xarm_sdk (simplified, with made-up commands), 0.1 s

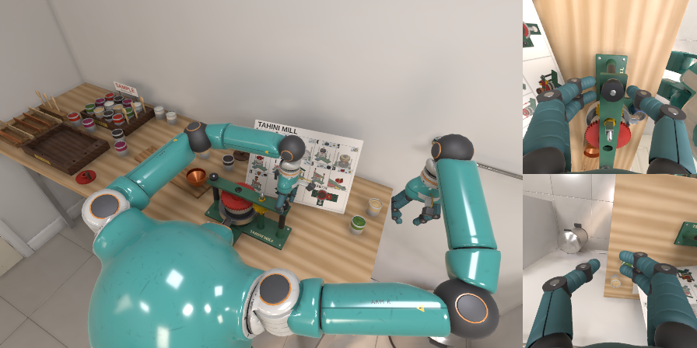R 399 -450 312, 0 0 -100, -15 99 0, 27, tips 0 -23 146, 12 21 146, -12 22 147. L 383 -112 194, 0 -1 -100, -100 0 0, 43, tips 0 33 145, 12 -28 147, -12 -27 146. Base. Camera -187 -289 926, 64 30 -71, 45 -89 3
right.set_servo_cartesian([399.5, -450.0, 312.3, -179.7, 0.1, -171.4])
right.set_gripper_position(183)
right.move_thumb(0.0, -22.8, 145.6)
right.move_index(11.5, 21.1, 146.1)
right.move_middle(-11.5, 21.8, 146.7)
left.set_servo_cartesian([383.0, -111.8, 194.1, -180.0, -0.4, -90.2])
left.set_gripper_position(292)
left.move_thumb(0.0, 32.8, 145.1)
left.move_index(11.5, -28.2, 146.7)
left.move_middle(-11.5, -27.2, 146.2)
base.move(0.0, 0.0, 0.0)

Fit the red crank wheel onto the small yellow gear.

right.set_gripper_position(184)
right.move_thumb(0.0, -23.2, 145.5)
right.move_index(11.5, 21.3, 146.2)
right.move_middle(-11.5, 21.7, 146.7)
left.set_servo_cartesian([382.8, -111.8, 194.1, -180.0, -0.4, -90.2])
left.set_gripper_position(278)
left.move_thumb(0.0, 30.3, 145.7)
left.move_index(11.5, -28.6, 146.7)
left.move_middle(-11.5, -28.0, 146.3)
base.move(-0.1, 0.2, 0.0)
